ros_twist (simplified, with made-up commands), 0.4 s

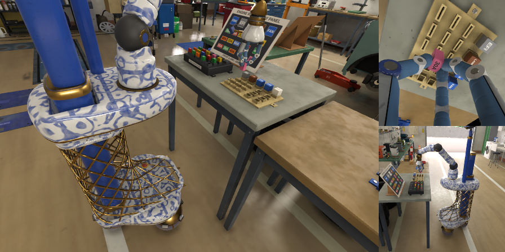R 513 -112 978, 0 0 -100, 100 2 0, 7, tips 0 -23 146, 5 3 146, -5 3 146. Base. Camera -129 -655 1254, 44 64 -63, 85 -52 7

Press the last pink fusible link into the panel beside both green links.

twist: {linear: {x: -0.026, y: 0.231, z: -0.001}, angular: {x: 0.00, y: 0.00, z: 0.00}}
gripper: {position: 0.029}
thumb: {thumb_x: 0.000, thumb_y: 0.000, thumb_z: 0.000}
index: {index_x: 0.000, index_y: 0.000, index_z: 0.000}
middle: {middle_x: 0.000, middle_y: 0.000, middle_z: 0.000}
cmd_vel: {linear: {x: 0.000, y: 0.000}, angular: {z: 0.000}}
